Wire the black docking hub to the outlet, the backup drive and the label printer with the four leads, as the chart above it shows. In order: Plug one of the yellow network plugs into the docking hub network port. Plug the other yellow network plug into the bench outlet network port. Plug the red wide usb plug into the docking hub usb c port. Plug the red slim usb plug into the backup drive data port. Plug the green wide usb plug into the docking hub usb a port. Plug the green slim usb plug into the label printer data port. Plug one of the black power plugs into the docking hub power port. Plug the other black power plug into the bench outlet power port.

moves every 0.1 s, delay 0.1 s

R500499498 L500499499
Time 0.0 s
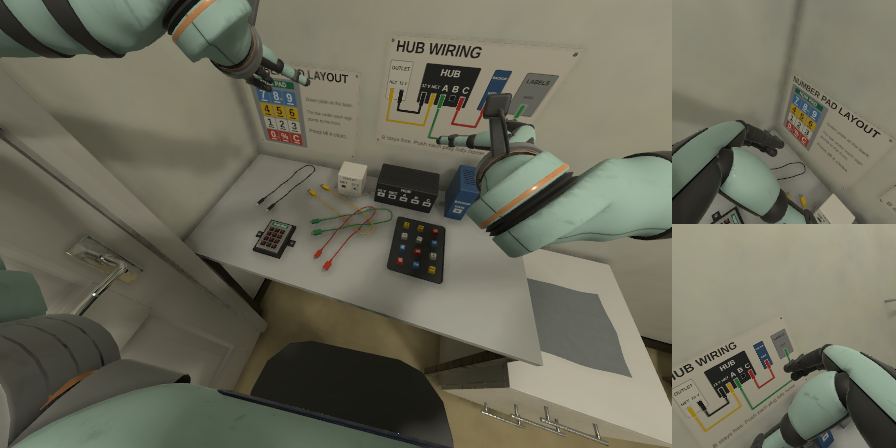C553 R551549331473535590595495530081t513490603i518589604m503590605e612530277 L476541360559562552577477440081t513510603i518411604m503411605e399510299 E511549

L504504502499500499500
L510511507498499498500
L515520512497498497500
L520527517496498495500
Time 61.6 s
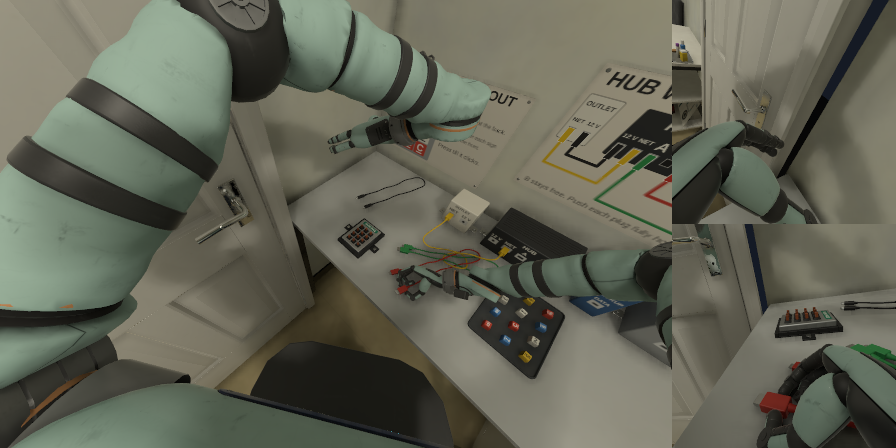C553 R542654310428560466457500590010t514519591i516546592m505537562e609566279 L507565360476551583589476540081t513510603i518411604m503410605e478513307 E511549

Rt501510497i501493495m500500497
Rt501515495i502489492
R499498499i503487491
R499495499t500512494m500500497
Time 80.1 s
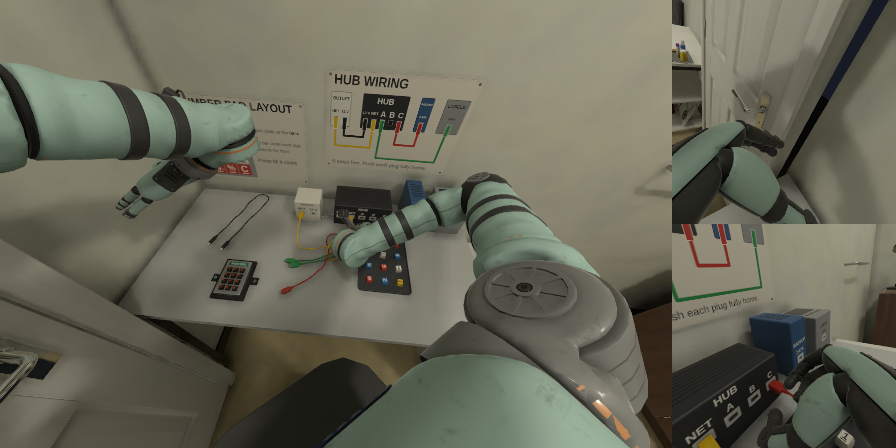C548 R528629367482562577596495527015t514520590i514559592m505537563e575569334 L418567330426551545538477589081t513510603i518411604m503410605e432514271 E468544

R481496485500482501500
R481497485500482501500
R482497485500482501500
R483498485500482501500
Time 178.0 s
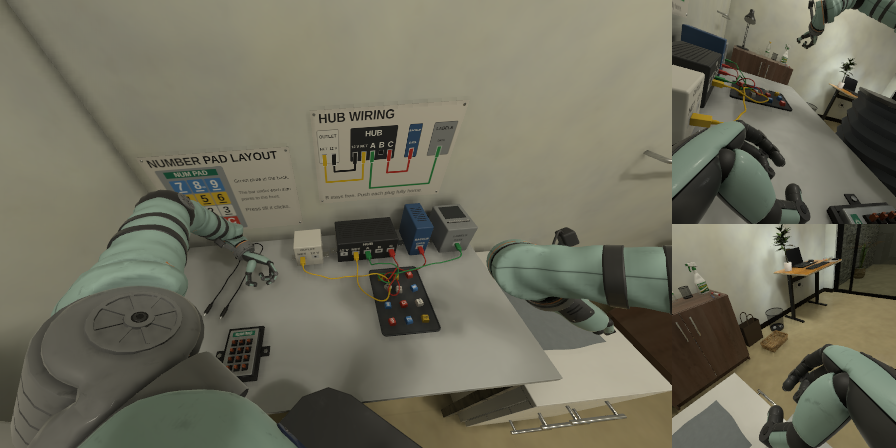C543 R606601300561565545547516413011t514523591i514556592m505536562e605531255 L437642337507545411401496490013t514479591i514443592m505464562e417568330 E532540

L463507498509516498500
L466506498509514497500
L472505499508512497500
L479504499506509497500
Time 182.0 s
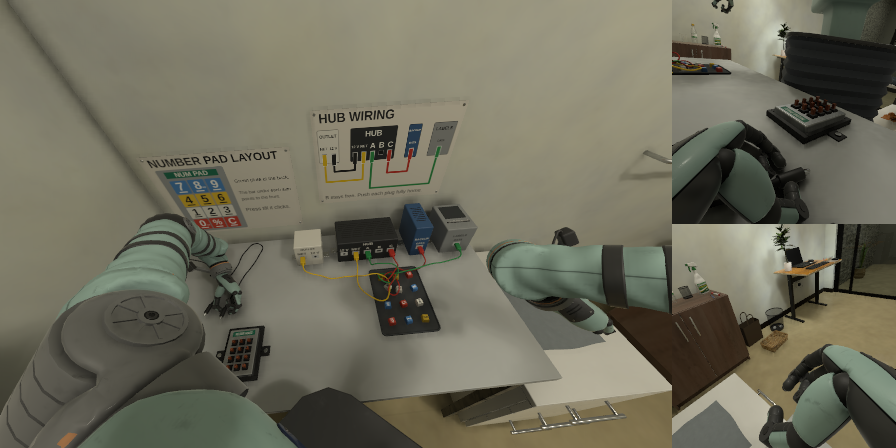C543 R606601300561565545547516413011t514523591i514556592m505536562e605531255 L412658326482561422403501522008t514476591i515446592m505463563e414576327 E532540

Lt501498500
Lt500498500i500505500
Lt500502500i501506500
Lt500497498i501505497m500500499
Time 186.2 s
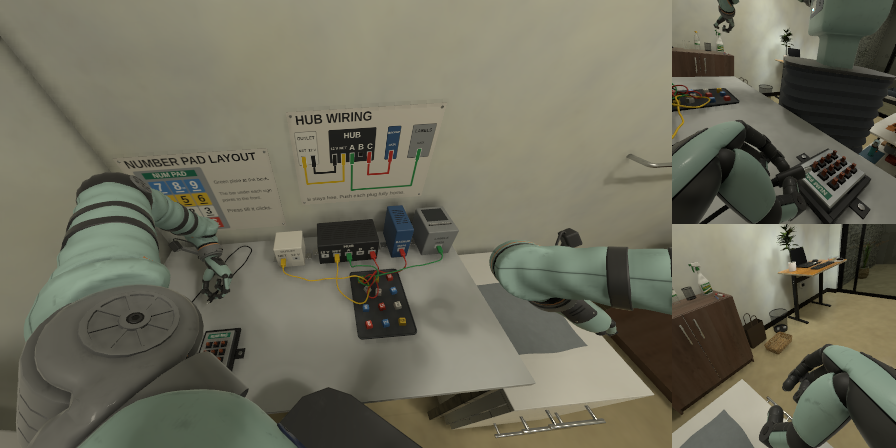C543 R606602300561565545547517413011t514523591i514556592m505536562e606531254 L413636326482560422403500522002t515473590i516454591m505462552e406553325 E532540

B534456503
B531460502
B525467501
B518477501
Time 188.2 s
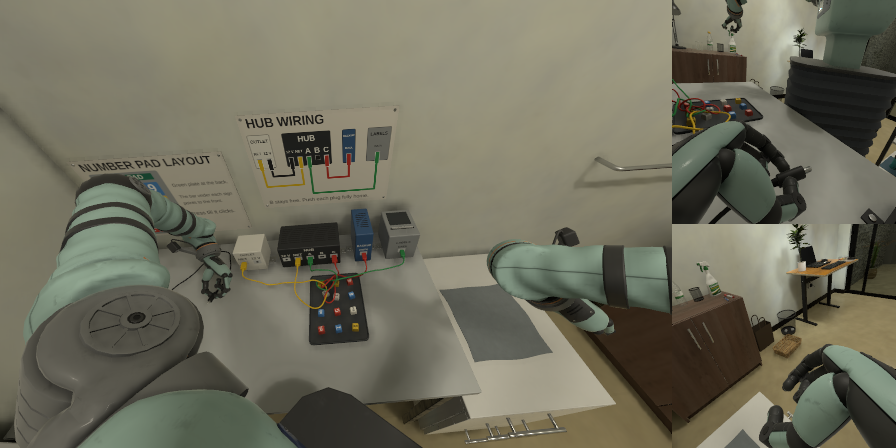C543 R606602300561565545547516413011t514523591i514556592m505536562e605531255 L413636326489561421401499513003t515473590i516453591m505462552e405553324 E532540

L505498504501485501500
L506498504501483501500
L506498504501481502500
L506498504501481502500t502494498
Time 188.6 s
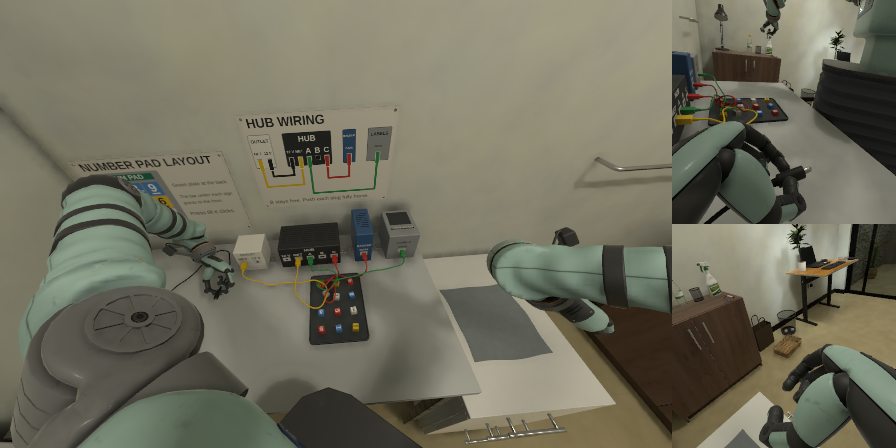C543 R606601300561565545547516413011t514523591i514556592m505536562e605531255 L416636329508561421401497488003t515473590i516453591m505462552e402552322 E532540

L506499503501482502500t502492497i501507496
L506498503501482502500t501494498i501505497
L507498503501481501500
L507498503501481501500t501495498
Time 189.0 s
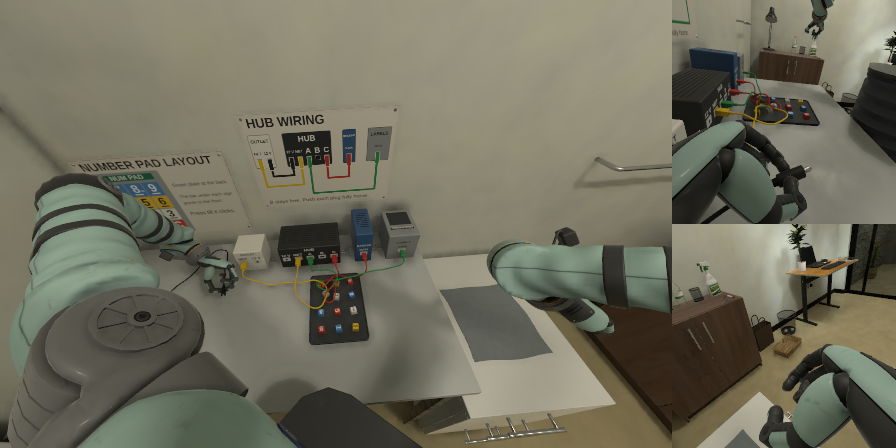C543 R606601300561565545547516413011t514523591i514556592m505536562e605531255 L420636331528563427408494461003t516473590i516453592m505462552e398549318 E532540

L506498504500481502500t501494498i501506497
L506498504500482502500t501495498
L507498503500482502500
L507498503500481502500
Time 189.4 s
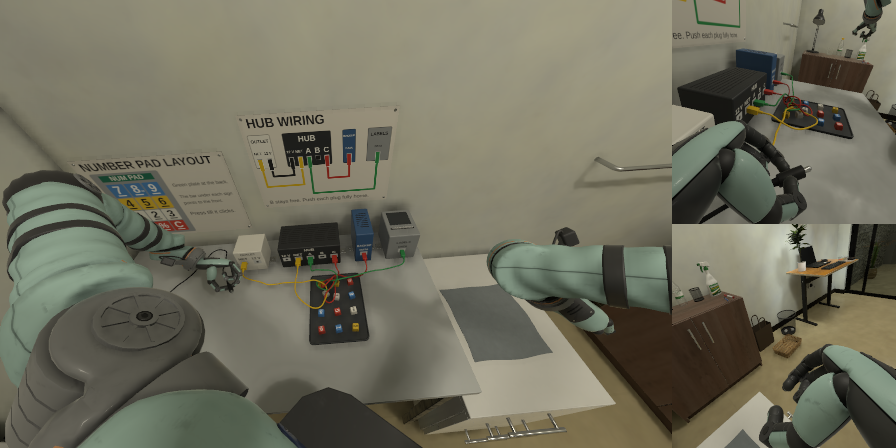C543 R606601300561565545547516413011t514523591i514556592m505536562e605531255 L423636334545564437423491436003t516473590i515453592m505462552e395545315 E532540

L507498503500481502500
L507498503500482502500t500494498i501506496
L507498503500482502500t500495498
L507498502499482501500
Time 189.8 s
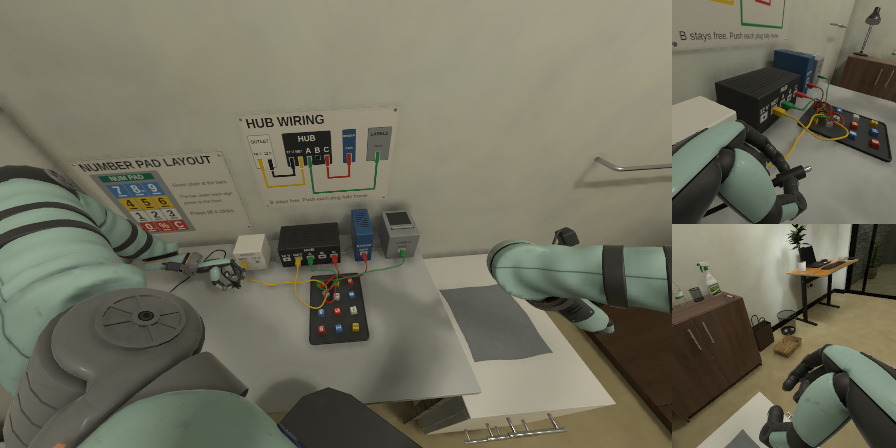C543 R606601300561565545547516413011t514523591i514556592m505536562e605531255 L426636336559565452445489417003t515473590i515453592m505462552e393541311 E532540

L507498502499482501500t501495498
L507498503499481502500
L508498503499481502500
L507498503499482501500
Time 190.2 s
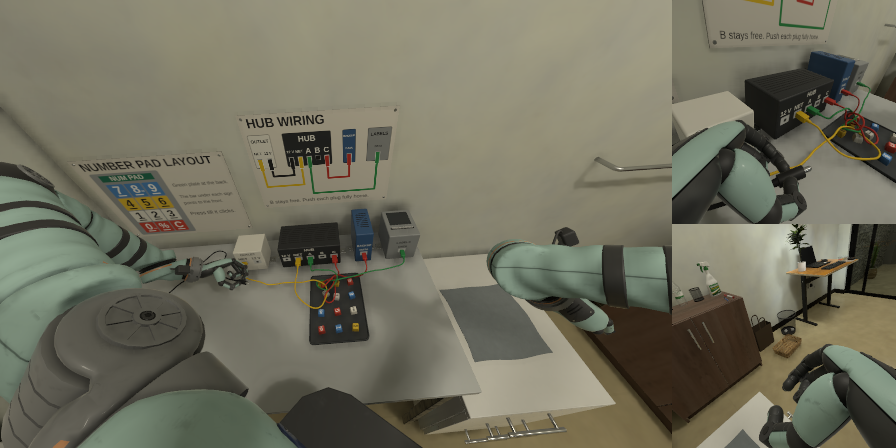C543 R606601300561565545547516413011t514523591i514556592m505536562e605531255 L430636339569566469471486405003t516473590i515453592m505462552e391537307 E532540

L508498503499482501500
L508498503499481501500
L508498502499482501500
L508498502499482501500
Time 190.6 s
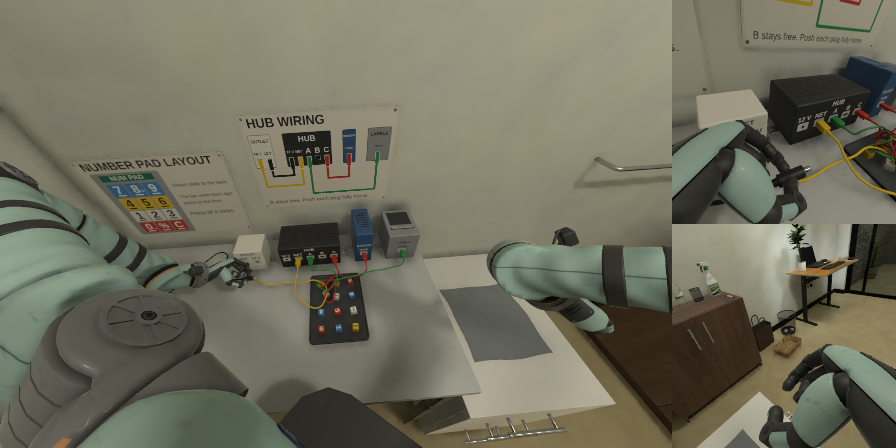C543 R606601300561565545547516413011t514523591i514556592m505536562e605531255 L433636341574566488498483401003t516473590i516453591m505462552e390536305 E532540

L508498503499481501500
L508498503499481501500
L508498503499482500500
L509499503498482500500
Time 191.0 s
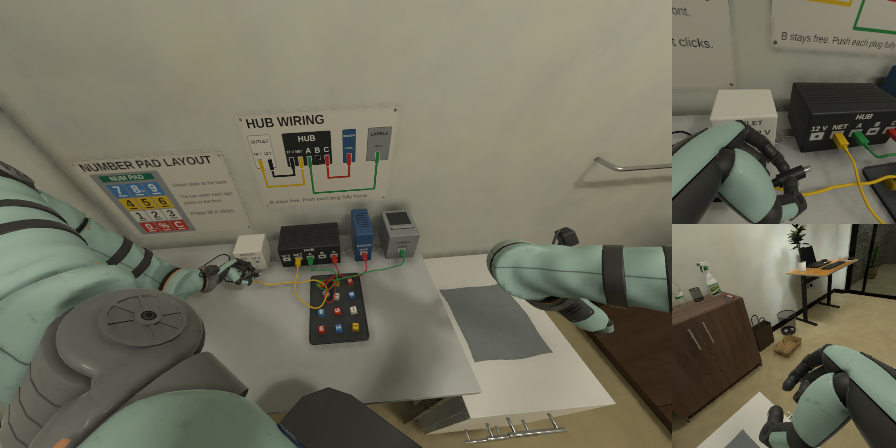C543 R606601300561565545547516413011t514523591i514556592m505536562e605531255 L437636344574567507526481405003t516473590i516454591m505462552e390536306 E532540

L509499503498481501500
L509498503498481501500t500494498
L508498503498481500500t501493497i502507496
L508498503499481500500t500495498i501505497
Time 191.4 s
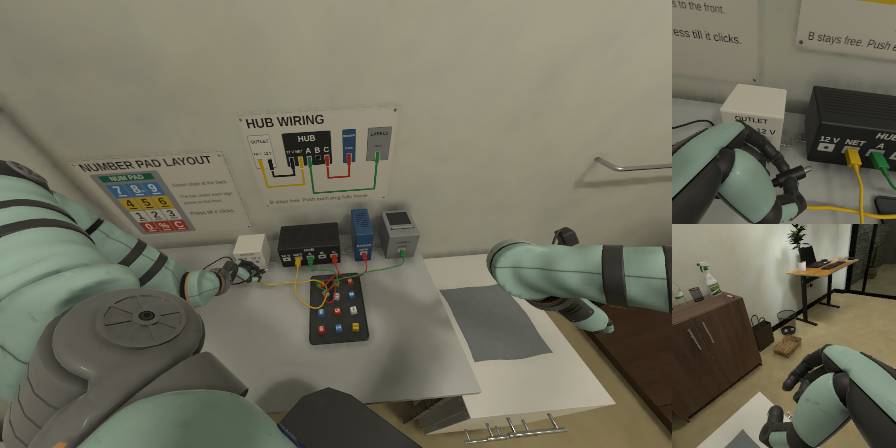C543 R606601300561565545547516413011t514523591i514556592m505536562e605531255 L441636346569568526552478417002t515473590i516454591m505462552e391538308 E532540

L509499503499481500500t501493497i501507496e510509516
L509499504498481500500t501492496i500508495
L509499504498482500500t502491496i502509495
L509499503498482499500t501489495i502510494
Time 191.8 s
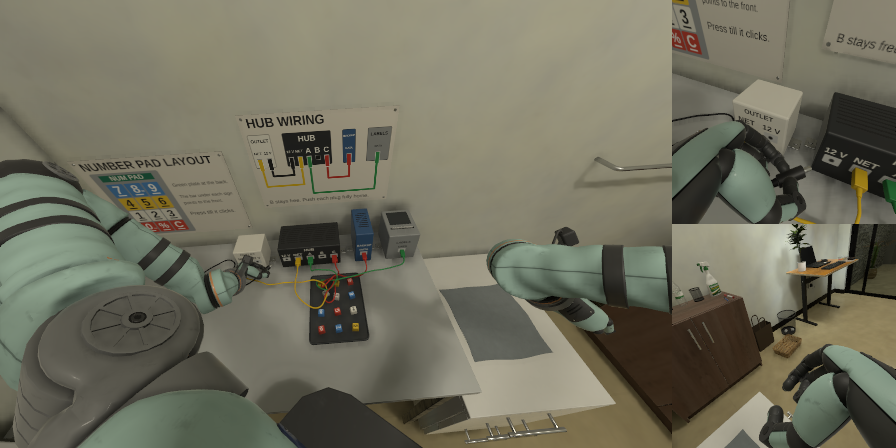C543 R606601300561565545547516413011t514523591i514556592m505536562e605531255 L444636348560568542573476436002t515472590i516454591m505462552e396542315 E532540

L510500503499481499500t501488494i502511493
L509502503499481500500t502487493i501512492
L509504504498481499500t502486493i501513492
L510505504498481499500t503486493
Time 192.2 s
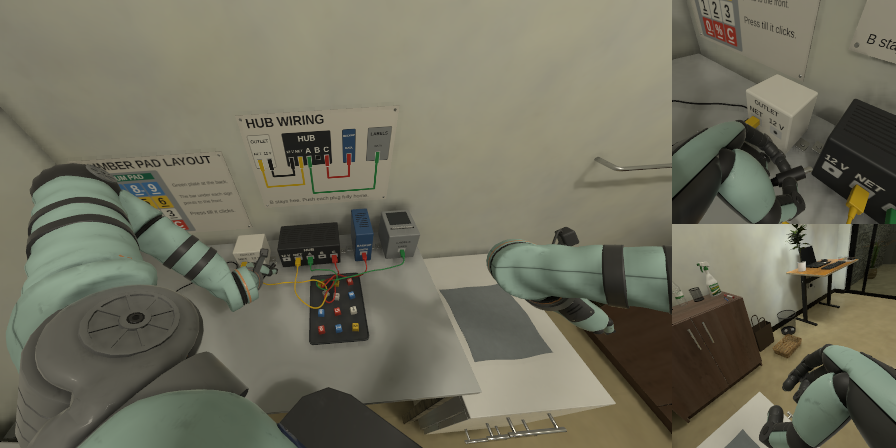C543 R606601300561565545547516413011t514523591i514556592m505536562e605531255 L447638351547569555587473459002t515472590i516454591m505462552e402548322 E532540

L510507504499481499500
L510508504499481499500
L509509504499482499500
L509511504499483499500
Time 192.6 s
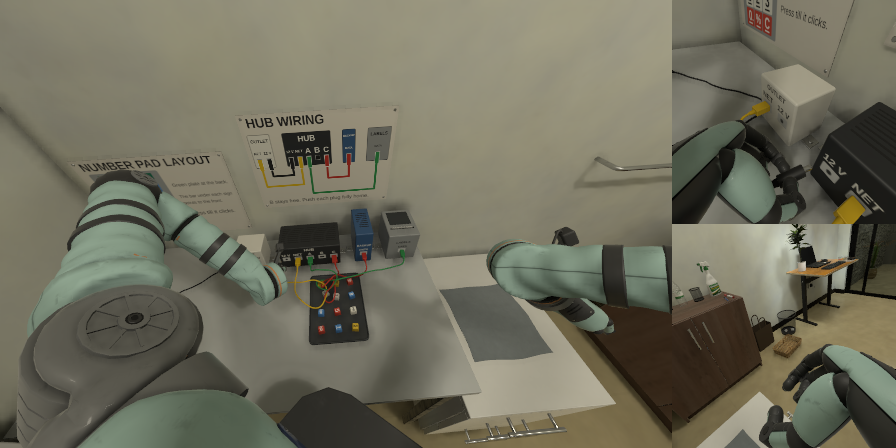C543 R605601300561565545547516413011t514523591i514556592m505536562e605531255 L451642353531569565595471486002t515472590i516454591m505462552e411555329 E532540

L508511504499484499500t502487493i502512493e523513512
L507509503500486499500t501491496i501508496e521510510
L505507501500490499500t502490495i502509495
L504505501499493499500t501493497i501506497
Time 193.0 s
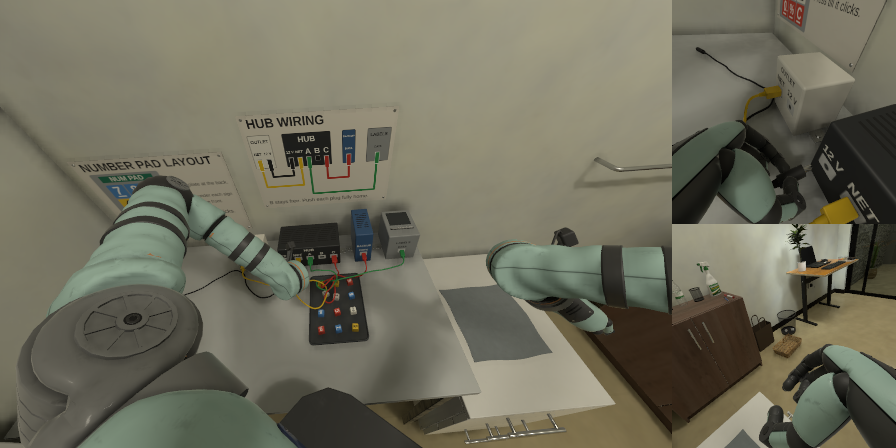C543 R605602300561565545547516413011t514523591i514556592m505536562e605531255 L453648355518569570595469506002t515473591i516454592m505462552e419560333 E532540

L502502500499496500500
hold
hold
L500498502500503500500
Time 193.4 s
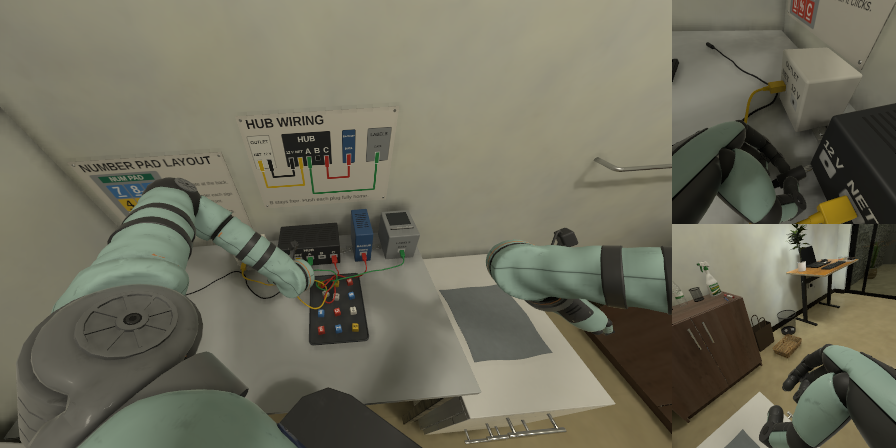C543 R605602300561565545547516413011t514523591i514556592m505536562e605531255 L454648356515570570595469510002t515473591i516454592m505462552e421561334 E532540

L499498505500505500500
L498499506501505500500
L499499505501504500500
hold
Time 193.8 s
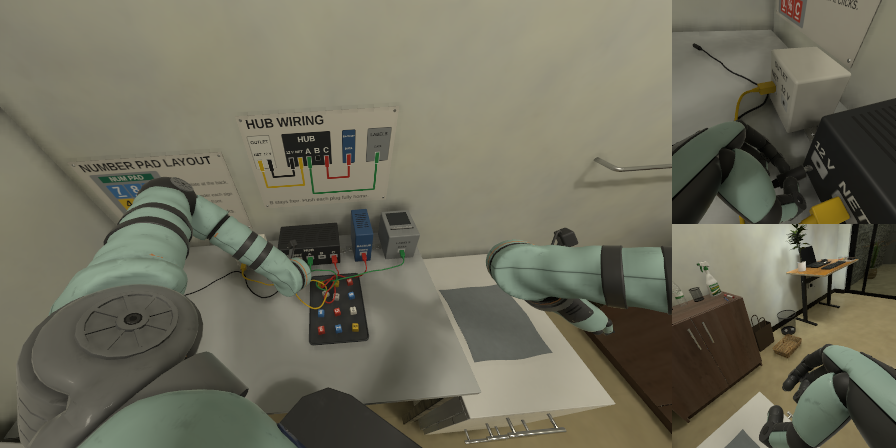C543 R605602300561565545547516413011t514523591i514556592m505536562e605531255 L454649359520570569595469503002t515473591i516454592m505462552e419560333 E532540

L500498500500501500500
hold
hold
L500499500
L499499501
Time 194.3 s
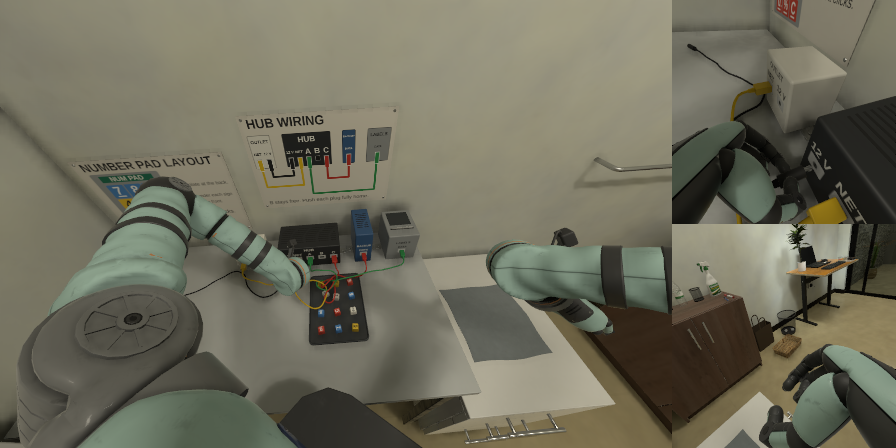C543 R605602300561565545547516413011t514523591i514556592m505536562e605531255 L454649359521570569595469502002t515473591i515454592m505462552e419560333 E532540

L499498502
L500498502
L501498502
L500498502
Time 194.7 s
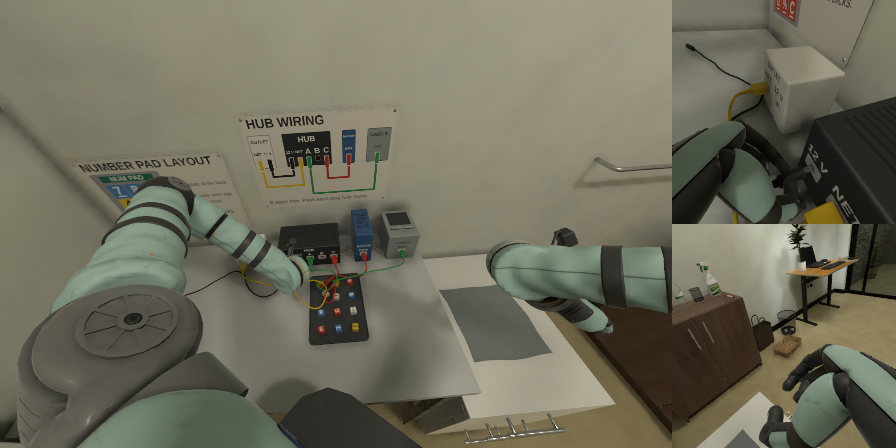C543 R605602300561565545547516413011t514523591i514556592m505536562e605531255 L453649360521570569595469502002t515473591i515454592m505462552e419560333 E532540

Li501507496
Lt502491496i502509495
Lt502489495i502510494
Lt502488494i502511493
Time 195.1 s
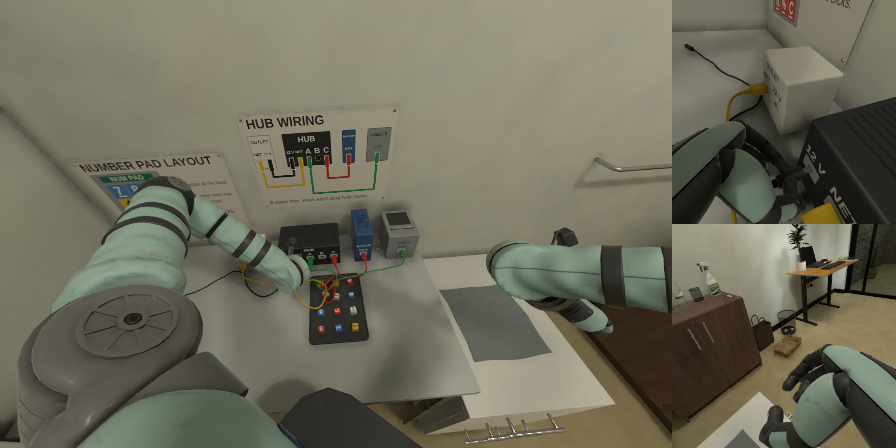C543 R605602300561565545547516413011t514523591i514556592m505536562e605531255 L453649361521570569595469502002t515473591i516454592m505462552e419560333 E532540

Lt502487493i501513491
L501498501500498500500t503479487i503519484m500501501
L501498501499496500500t505473480i505524477
L501497501498494500500t505472479i506525476
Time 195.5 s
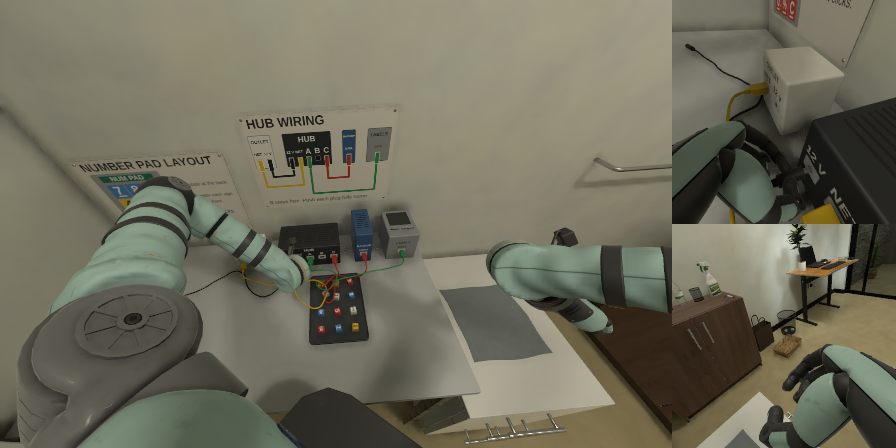C543 R606602300561565545547516413011t514523591i514556592m505536562e605531255 L453649361519570569595469505002t514472591i516454592m505462553e419560333 E532540

L501497502498493500500
L500498502498495500500t506472479
Li507526475
hold
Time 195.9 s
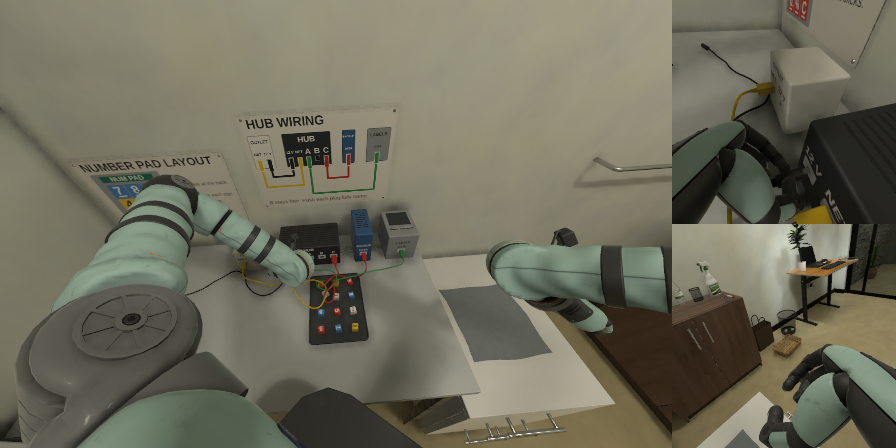C543 R605602300561565545547516413011t514523591i514556592m505536562e604531256 L453648361514572568594469513001t514472591i515453593m505463553e420559334 E532540

hold
L499499503500498500500
L500499505499496500500
L500498507499495500500
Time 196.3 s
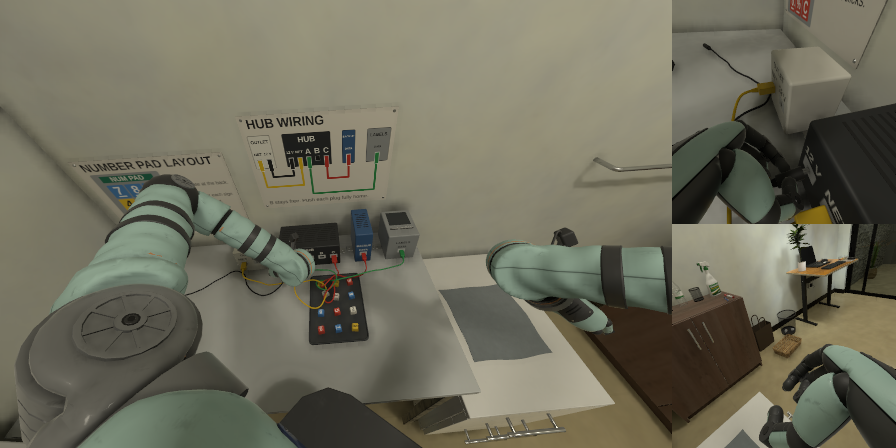C543 R605602301561565546547517413011t514523591i514556592m505536562e605531256 L453648362513572568594469515001t514472591i515453593m505463553e421560335 E532540

L499498507499495500500
L499499508499496500500
L499499509499496499500
L498499507
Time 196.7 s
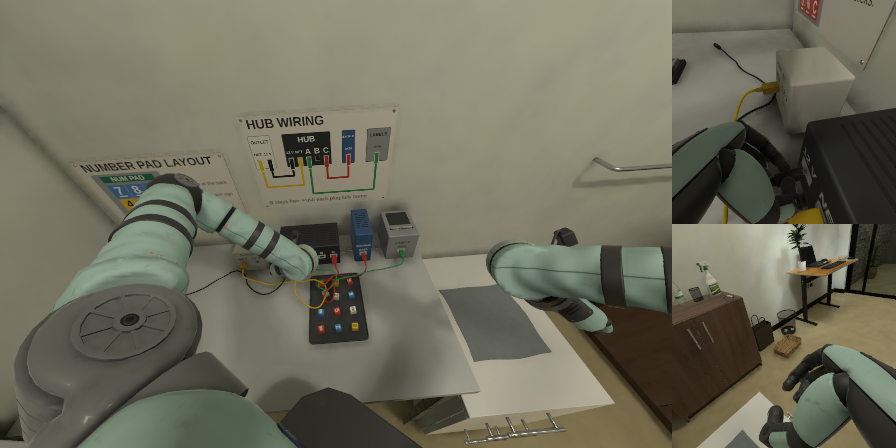C543 R605602301561565546547517413011t514523591i514556592m505536562e604531256 L453648363509574567593470521001t513471590i515453593m505463553e422559336 E532540

hold
L498500505
hold
hold
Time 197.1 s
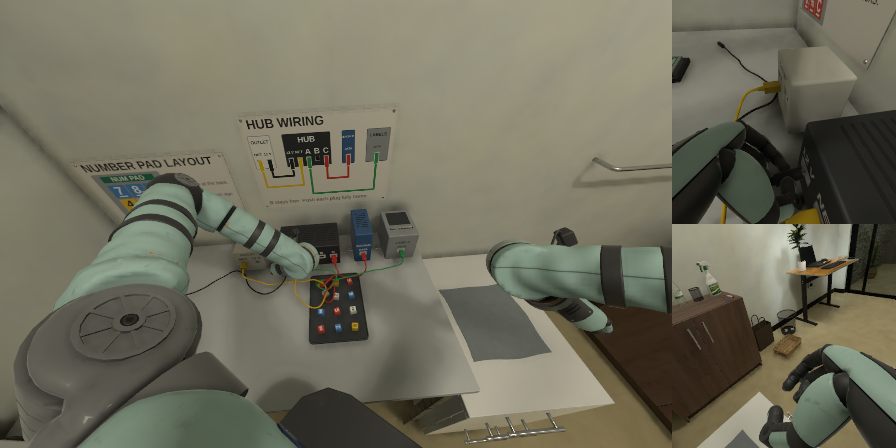C543 R606602301561565546547517413011t514523591i514556592m505536562e604532256 L454648363508574567592469523001t513471590i515453593m505463553e422559335 E532540

L498499506500498500500
L499499508499497500500
L499499509499497500500
L498499509500497500500
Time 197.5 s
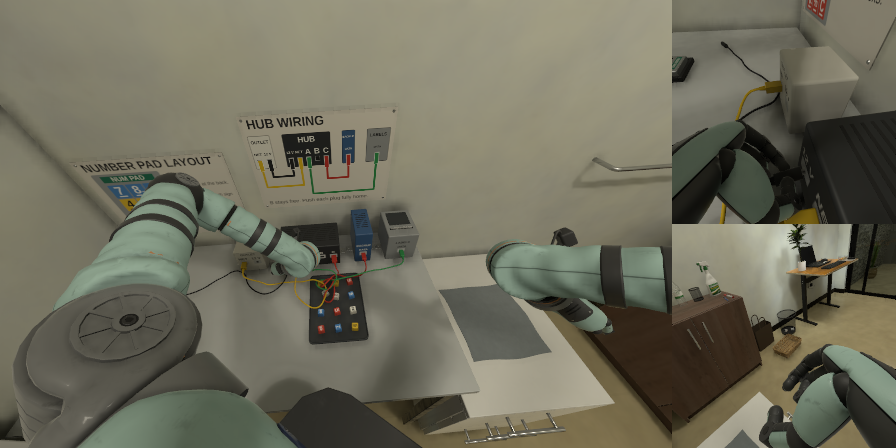C543 R606602301561565546547517413011t514523591i514556592m505536562e604532257 L454648363506575566592469526000t512470590i515452593m505463553e423559336 E532540

L498500510500497500500
L498500509499497500500
hold
L498500504
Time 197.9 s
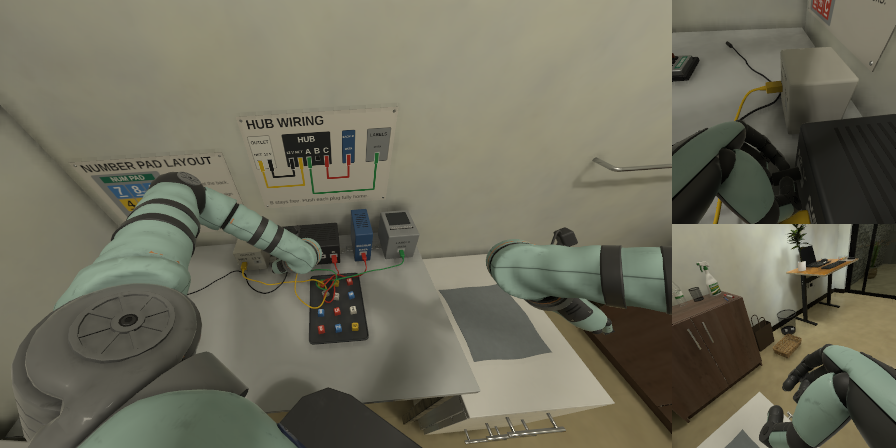C543 R606602301561565546547517413011t514523591i514556592m505536562e604532256 L454648364504575566591470530000t512470590i515452593m505463553e424559336 E532540

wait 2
L498500503
hold
L498500502
L498500501
hold
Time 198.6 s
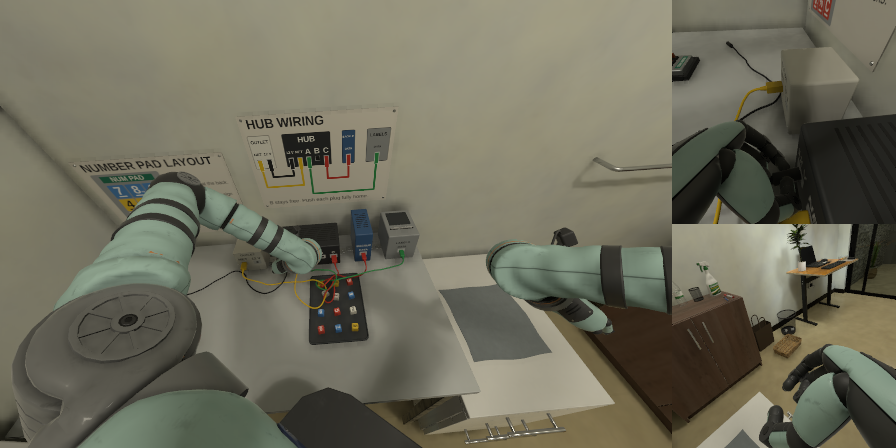C543 R605602301561565546547517413011t514523591i514556592m505536562e604531256 L454648364504575566591470529000t513471590i515452593m505463553e423559336 E532540

hold
L499499500500500500500
hold
L499499500
hold
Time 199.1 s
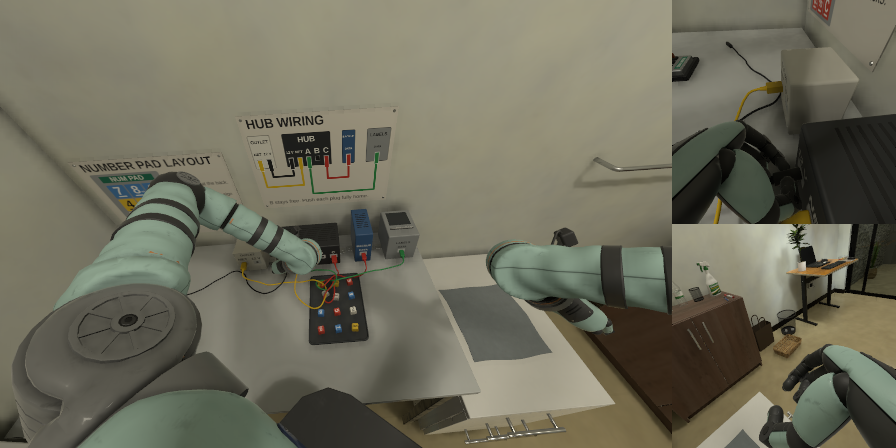C543 R605602300561565545547516413011t514523591i514556592m505536562e605531255 L454648363504575566591470529001t513471590i515452593m505463553e423559335 E532540

L500499499500500500500
hold
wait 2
L500498499500500500500
hold
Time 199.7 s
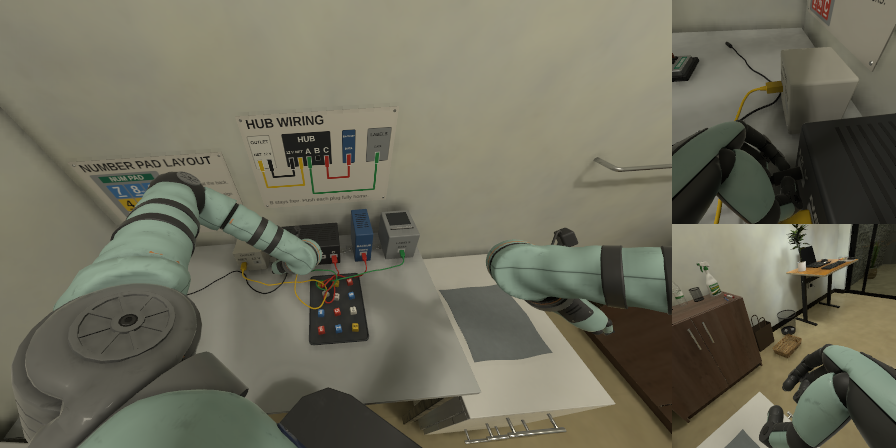C543 R605602300561565545547516413011t514523591i514556592m505536562e605531255 L454648363504575566591470529001t513471590i515453593m505463553e423559335 E532540

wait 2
Lt504477484i505523480
L499499500t502490495i502511494
L498500502500499500500t500501500i500499500
hold
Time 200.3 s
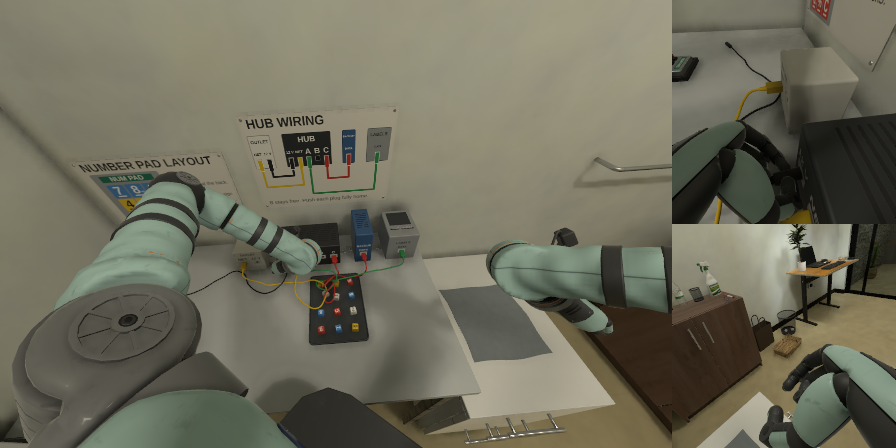C543 R605602300561565546547516413011t514523591i514556592m505536562e605531255 L454648363504575566591470529001t513471590i515453593m505463553e423559335 E532540

Lt501502500i500498500
Lt501502500i500498500
Lt500504500i499496500
Lt500504500i499496500
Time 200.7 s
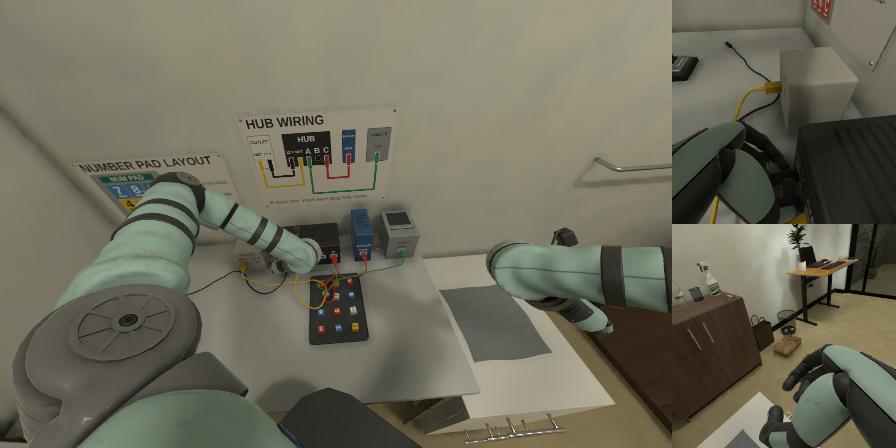C543 R605602300561565545547516413011t514523591i514556592m505536562e605531255 L453648364504575566591470529005t513474590i515450593m505463553e423559335 E532540

Lt500504500
Li500499500
L500498498
L500495497t500499500
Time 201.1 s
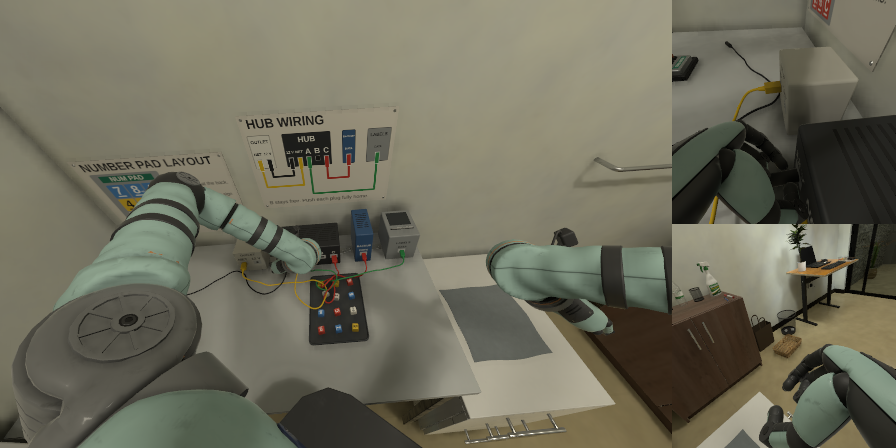C543 R605602300561565545547516413011t514523591i514556592m505536562e605531255 L453648364504575566591470529010t513478590i515447593m505463553e423559335 E532540

L499491495t500498500i500499500m500500501
L499487492t501496500i500500499m500501505
L500483490i500501499m500501506
L500482489i500501499m500501506
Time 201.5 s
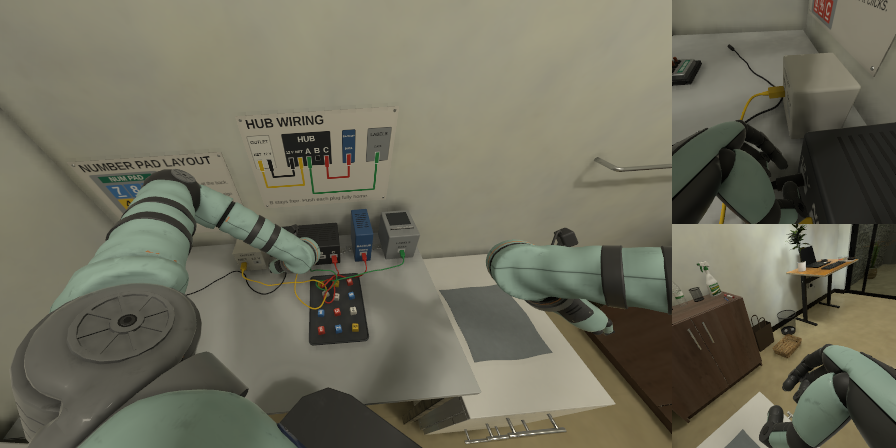C543 R605602300561565545547516413011t514523591i514556592m505536562e605531255 L453644361504575566591470529007t514475590i515447593m505463556e421556334 E532540

L499485489i500501499m500500504
L499490493m500500503
hold
hold
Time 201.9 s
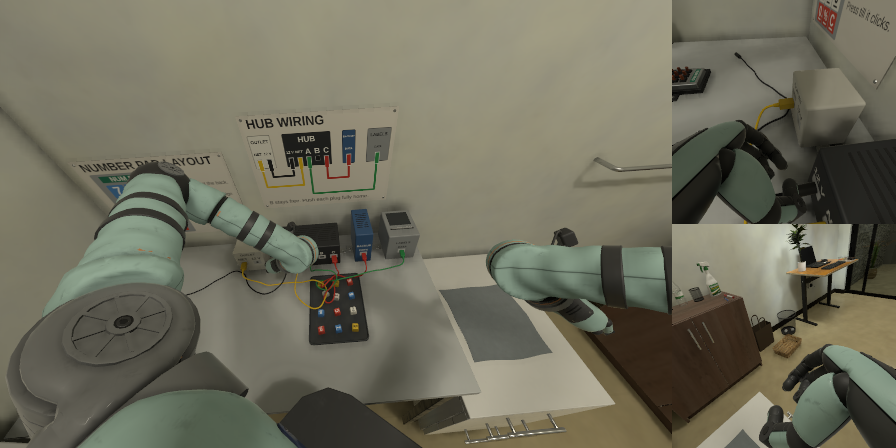C543 R605602300561565545547516413011t514523591i514556592m505536562e605531255 L453640358504575566591470529005t514473590i515448592m505464561e420553334 E532540

hold
hold
L507490495501500500500
L514481491502500500500
L519474488502500501500
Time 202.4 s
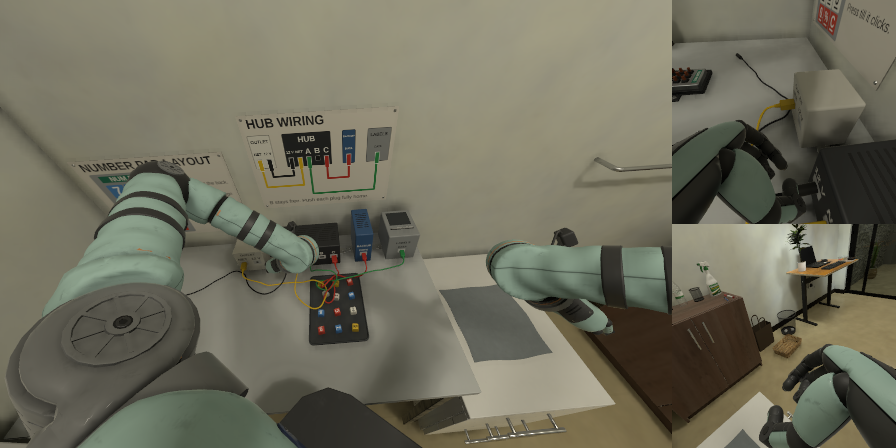C543 R605602300561565545547516413011t514523591i514556592m505536562e605531255 L455637357504575566591469529005t514473590i515448592m505464562e421552334 E532540

L523470486503501501500
L528466484503501500500
L531464482504501500500
L533465481504501501500
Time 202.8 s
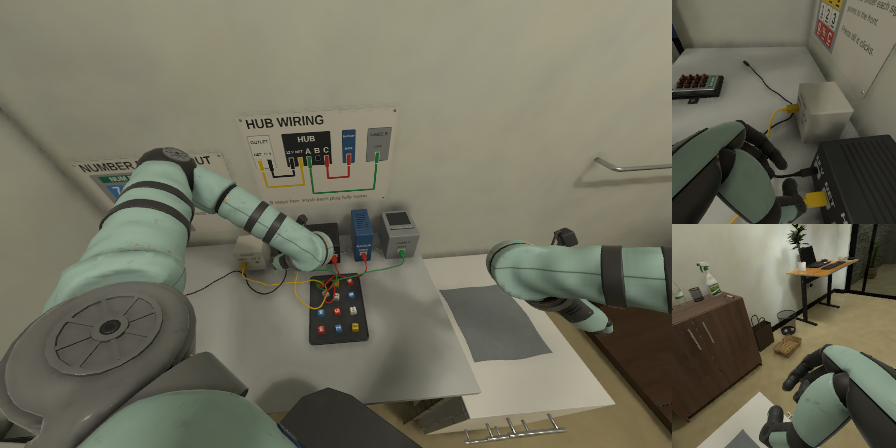C543 R605602300561565545547516413011t514523591i514556592m505536562e605531255 L465624351505572569591468527005t514473590i515448592m505464562e429545337 E532540

L534465480504501501500
L535466480504501501500
L535468479504501500500
L537470478504501500500
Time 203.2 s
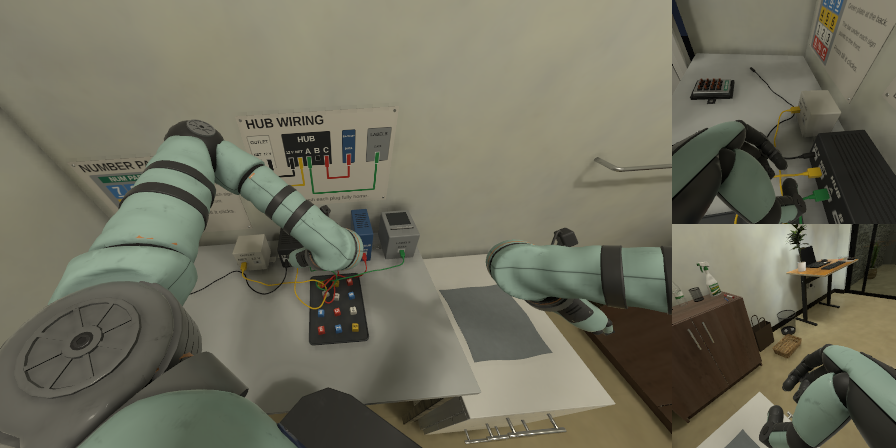C543 R605602300561565545547516413011t514523591i514556592m505536562e605531255 L480609342506568573592467522005t514473590i515448592m505464562e448535339 E532540

L538472477504501500500
L539474477505501500500
L539476477505501500500
L540479476504501500500
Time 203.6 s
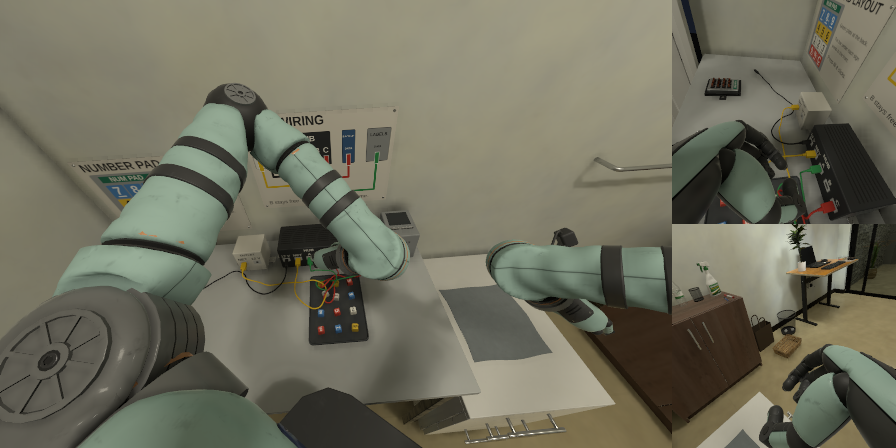C543 R605602300561565545547516413011t514523591i514556592m505536562e604531255 L497597333508562578592466518005t514473590i515448592m505464562e471523334 E532540

L541482476504501500500
L539486477505501500500
L536489478504502499500e537495477
L530492481503502499500e529500481
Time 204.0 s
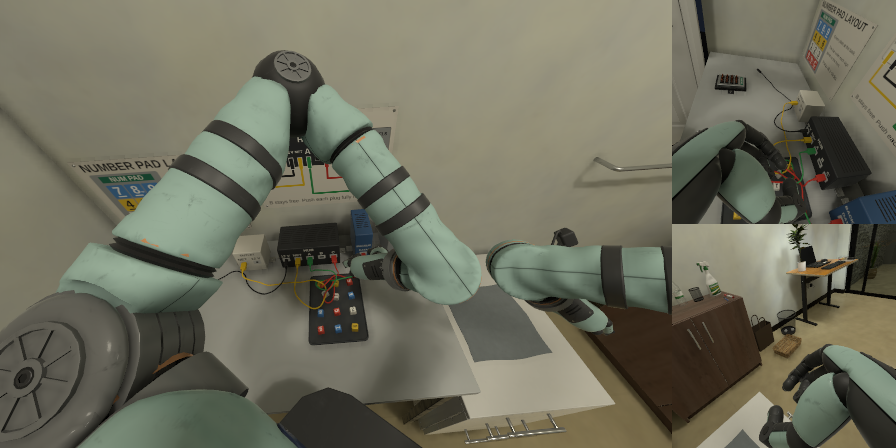C543 R605602300561565545547516413011t514523591i514556592m505536562e604531255 L515590323508556582593465515005t514473590i515448592m505464562e490517323 E532540

L523495486503501499500
L512498492
hold
hold
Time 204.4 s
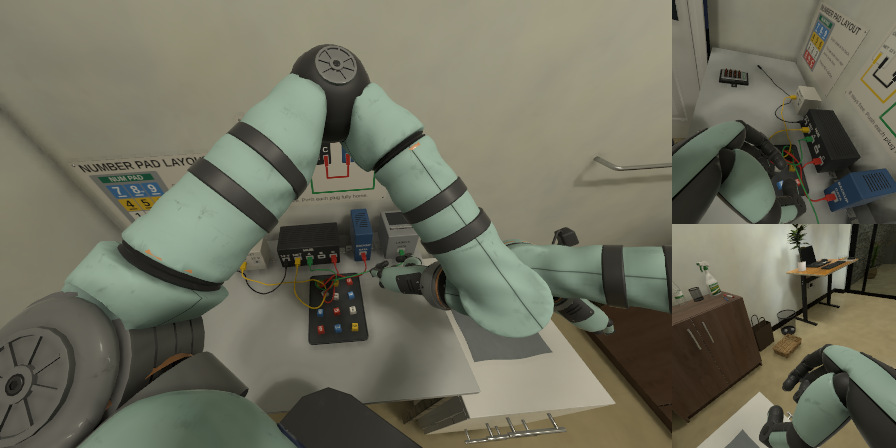C543 R605602300561565546547517413011t514523591i514556592m505536562e604531255 L523589318510554584592464513005t514473590i515448592m505464562e496516318 E532540

hold
hold
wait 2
L498499500
hold
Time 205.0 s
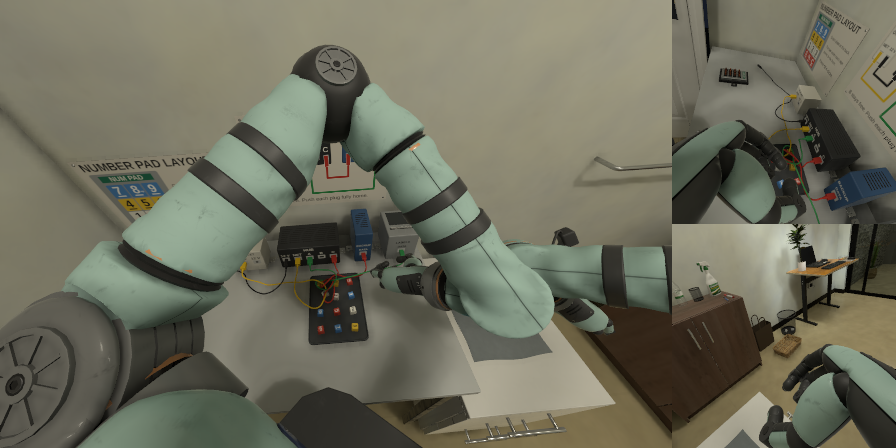C543 R605602300561565546547517413011t514523591i514556592m505536562e604531255 L523589318510554584592464512005t514473590i515448592m505464562e496517319 E532540

hold
hold
B500500502
B500502507
B500504515
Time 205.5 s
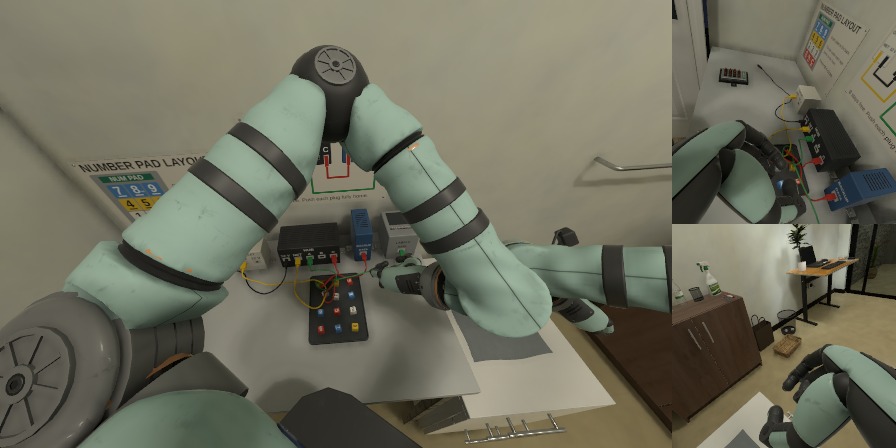C543 R605602300561565546547517413011t514523591i514556592m505536562e604531256 L523589318510554584592464512005t514473590i515448592m505464562e495517319 E532540

B500505523
B500506531
B499508539
B499510545
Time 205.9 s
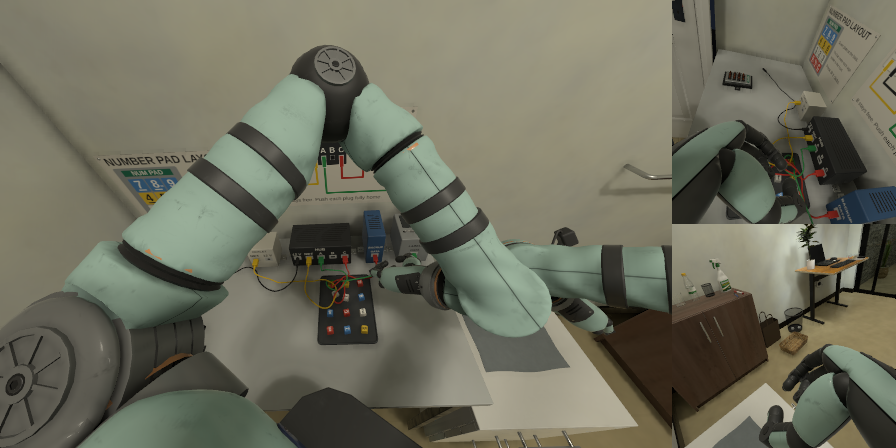C543 R605602300561565546547517413011t514523591i514556592m505536562e603531257 L523589318510554584592464512005t514473590i515448592m505464562e493517319 E532540

L498498499 B499512551
B499513558
B499514564
B499515569
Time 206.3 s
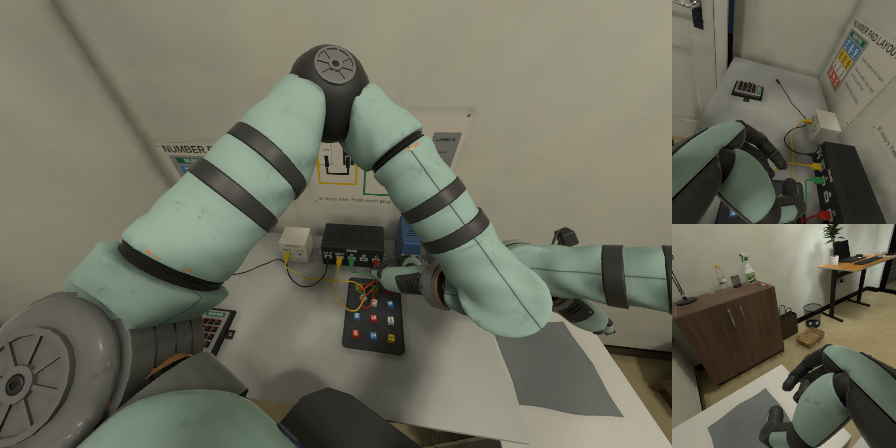C543 R605602300561565546547517413011t514523591i514556592m505536562e602531259 L523589318510554584592464512005t514473590i515448592m505464562e492516319 E532540

B499515572
B499516575
B499517578
B498518580
